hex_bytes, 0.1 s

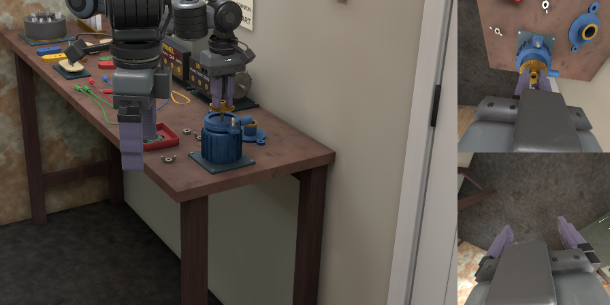R -119 448 980, 0 100 0, -8 0 -100, 94. L -5 647 1680, 0 100 0, 88 0 48, 20. Base. Camera 1622, 1 42 91, 100 -1 0

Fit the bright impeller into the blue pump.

800800800800800800000800801819800800800FEF800800800
